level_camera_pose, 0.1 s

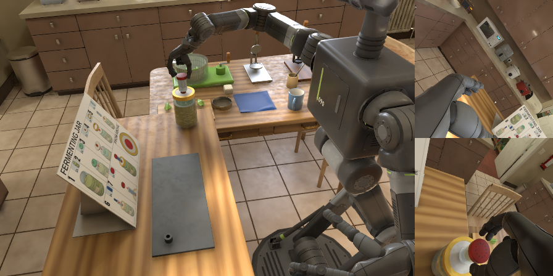R -135 582 1154, 1 100 -1, -91 2 42, 50, tips 15 14 125, 24 79 126, 6 79 126, -10 42 63, -22 40 57. L 156 479 312, -75 9 66, 63 -19 75, 96, tips 15 12 123, 21 -106 124, 4 -106 125, -13 -107 122, -28 -104 102. Base. Camera 1718, -3 62 78, 100 5 0
R466646539501600499409502542050t500500500i500500500m500500500r500500500l500500500 L539620328425509566563481575096t500500500i500500500m500500500r500500500l500500500 B500500500

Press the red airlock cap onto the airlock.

R466643539501600499409502542050r500499501l500500501
